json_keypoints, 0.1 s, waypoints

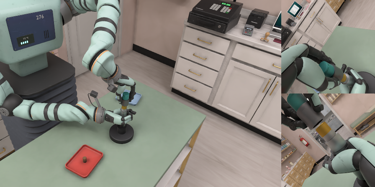R 548 85 103, 35 94 0, 94 -35 -1, 0, tips 17 50 94, 18 33 58, 4 32 56. L 537 38 188, 0 0 -100, -27 -96 0, 20, tips 12 -20 105, 20 -54 106, 6 -53 105. Base. Camera 887 -429 664, -42 68 -61, 80 59 10
{"right": {"points": [506.2, -27.4, 102.3, 538.3, 88.7, 102.8, 557.1, 81.8, 102.6], "thumb": [17.1, 50.5, 93.9], "index": [17.5, 33.2, 57.6], "middle": [4.0, 31.7, 55.9]}, "left": {"points": [536.9, 38.0, 307.7, 531.6, 18.8, 187.6, 542.4, 57.4, 187.7], "thumb": [11.7, -20.5, 104.5], "index": [20.1, -53.5, 106.1], "middle": [5.7, -52.8, 104.9]}, "base": [0.0, 0.0, 0.000]}

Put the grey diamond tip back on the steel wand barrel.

{"right": {"points": [507.4, -29.0, 102.1, 538.6, 87.4, 102.2, 557.4, 80.6, 102.2], "thumb": [20.8, 61.0, 86.3], "index": [16.9, 34.6, 53.5], "middle": [3.7, 35.8, 50.2]}, "left": {"points": [537.0, 38.2, 308.2, 533.2, 25.6, 188.3, 540.3, 50.6, 188.2], "thumb": [14.2, -39.8, 98.8], "index": [18.3, -43.0, 102.9], "middle": [5.2, -46.3, 102.4]}, "base": [0.0, 0.0, 0.001]}
